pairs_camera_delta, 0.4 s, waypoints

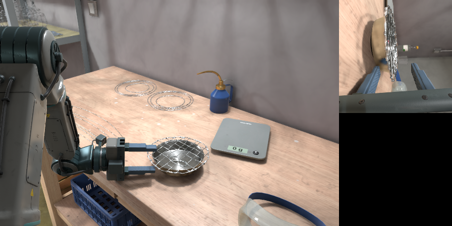R -49 127 783, 99 2 14, 8 -90 -44, 60. Camera 527, -1 -89 -46

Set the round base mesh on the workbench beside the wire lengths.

position x=+1 y=+0 z=+0 rotation rx=+0.2 ry=+0.2 rz=+0.1 grip=-40
